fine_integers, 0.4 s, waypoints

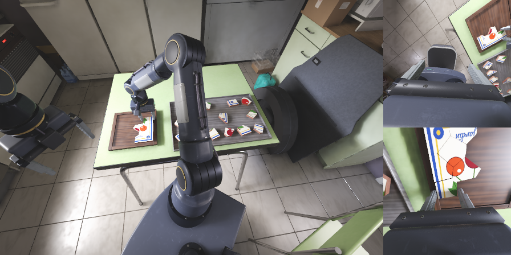R 467 -391 34, 0 0 -100, 80 60 0, 54. L 373 -59 318, 0 0 -100, 0 -100 0, 110. Base. Head -60 55. Camera 8 -64 686, 28 -49 -82, -87 -49 0
46712,-39057,3436,-14065,-28079,54,5361,37305,-5861,31767,-31401,1,14,11000,0,0,0,-10531,9675

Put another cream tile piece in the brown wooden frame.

46583,-39149,4625,-14180,-28005,50,6362,37300,-5861,31768,-31411,1,-2,11000,-3,0,0,-10517,9675
